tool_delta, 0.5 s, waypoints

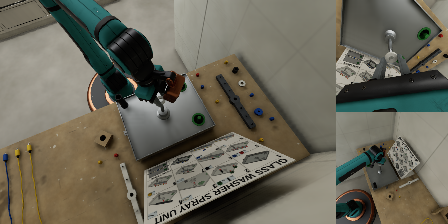R -53 515 247, 23 97 -9, 37 0 93, 32. Camera 712, -5 93 36, 100 6 0

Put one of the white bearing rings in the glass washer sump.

R512500540500500500469
